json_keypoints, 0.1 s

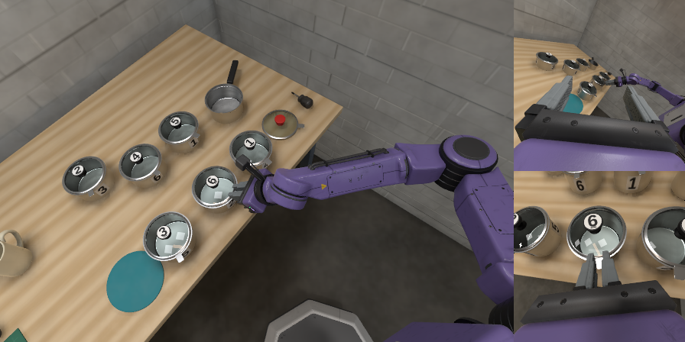R 555 4 84, 55 42 -72, 61 -79 0, 14. L 341 489 315, 70 -71 -10, -64 -68 36, 94. Camera 252 55 755, 44 -17 -88, -47 -88 -7
{"right": {"points": [489.4, -46.1, 170.3, 544.9, 18.0, 83.7, 565.7, -9.2, 83.6]}, "left": {"points": [258.0, 574.2, 327.4, 304.9, 450.2, 335.5, 378.0, 527.6, 294.7]}}

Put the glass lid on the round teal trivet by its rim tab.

{"right": {"points": [488.2, -43.9, 198.7, 548.5, 14.7, 112.5, 560.6, -1.2, 112.5]}, "left": {"points": [257.5, 574.2, 327.4, 304.4, 450.2, 335.6, 377.6, 527.5, 294.8]}}
